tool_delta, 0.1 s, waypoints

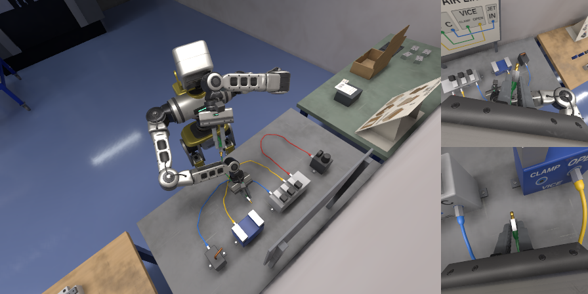R 12 1020 409, 31 85 -43, -82 0 -57, 14. L -72 582 428, 4 76 -65, -100 0 -6, 12. Base. Camera 1067, -10 81 58, 99 12 0

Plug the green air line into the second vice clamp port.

R517500470500500500486 L499497503500500500488 B500500500
